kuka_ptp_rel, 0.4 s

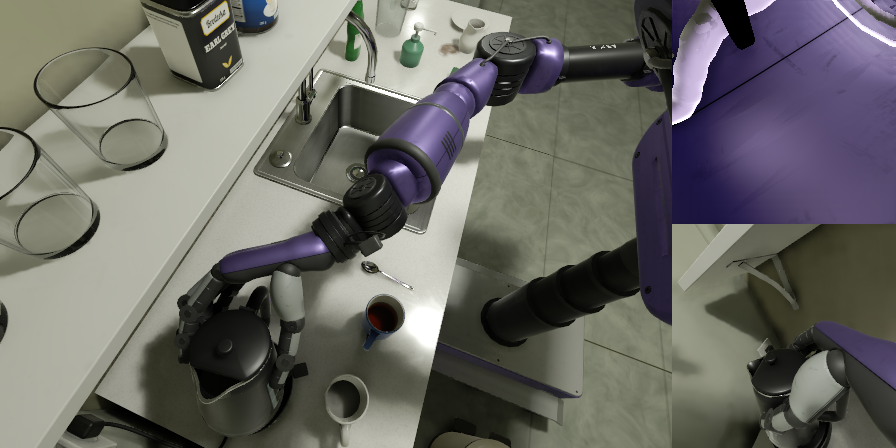R joints 88 -18 -88 60 -143 31 -61, 782 562 183, -6 87 -48, 99 10 4, 120, tips 25 4 218, 36 150 220, 7 152 219, -22 147 213, -48 151 191. L joints 130 -18 72 108 85 108 90, 536 643 484, 0 0 -100, -100 0 0, 168, tips 26 19 216, 37 -182 218, 7 -183 219, -22 -184 213, -49 -181 180. Torso joints 429. Camera 633 565 753, 13 -46 -88, -93 -37 5

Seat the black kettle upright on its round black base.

R: PTP_REL {A1 0.36, A2 1.12, A3 0.20, A4 1.53, A5 0.22, A6 0.52, A7 0.09}
R: GRIP(102.2)
